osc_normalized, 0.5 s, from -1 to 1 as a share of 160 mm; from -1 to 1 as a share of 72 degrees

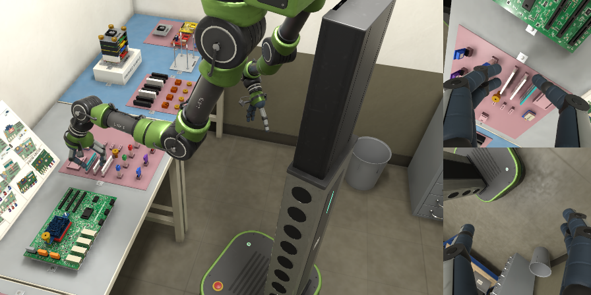R 293 -378 799, -26 18 -95, 83 -46 -31, 126, tips 0 -75 146, 12 74 147, -12 74 147. L 574 308 962, -12 -12 -99, 70 69 -17, 45, tips 0 31 145, 12 -31 147, -12 -31 146. Base. Camera -332 883 2000, 39 -60 -70, -83 -56 2

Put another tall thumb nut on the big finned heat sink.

[0.001, -0.004, -0.003, 0.000, 0.000, 0.000, -1.00, 0.000, 0.000, 0.000, 0.000, 0.000, 0.000, 0.000, 0.000, 0.000, 0.202, -0.652, -0.218, 0.000, 0.000, -0.048, 0.28, 0.000, 0.000, 0.000, 0.000, 0.000, 0.000, 0.000, 0.000, 0.000, 0.000, 0.000, 0.000]
